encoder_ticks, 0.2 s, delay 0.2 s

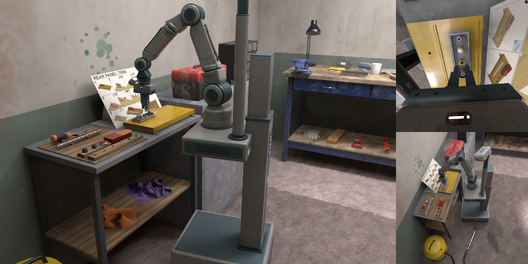R joints 13 15 15 124 -6 42 -73, 453 -3 954, 0 0 -100, 98 -21 0, 13. Torso joints 504. Base. Camera -361 1606 1433, 29 -90 -33, -95 -31 0
2201,2217,2217,3454,1981,2530,1222,13,504,0,0,2048

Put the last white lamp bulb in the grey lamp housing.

2197,2237,2213,3463,1972,2502,1230,0,504,0,0,2048
